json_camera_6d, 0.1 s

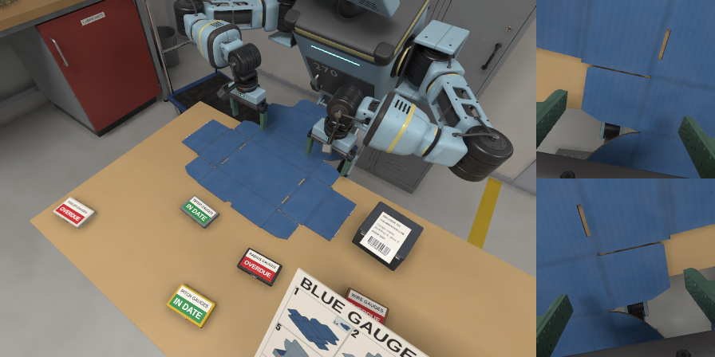R -63 -197 991, 1 64 77, -78 -47 40, 110. L 167 -51 877, -7 60 80, -78 -53 33, 110. Base. Camera 712, 3 -62 -79
{"right": {"position": [-0.063, -0.197, 0.991], "rotation": [-0.620, 0.609, -0.495, -0.785, -0.472, 0.402], "gripper": 0.110}, "left": {"position": [0.167, -0.051, 0.877], "rotation": [-0.620, 0.603, -0.503, -0.782, -0.529, 0.330], "gripper": 0.110}, "base": [0.000, 0.000, 0.000]}

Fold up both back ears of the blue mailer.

{"right": {"position": [-0.061, -0.198, 0.991], "rotation": [-0.620, 0.607, -0.497, -0.785, -0.474, 0.400], "gripper": 0.110}, "left": {"position": [0.170, -0.052, 0.876], "rotation": [-0.620, 0.601, -0.505, -0.782, -0.530, 0.328], "gripper": 0.110}, "base": [0.000, -0.001, 0.000]}
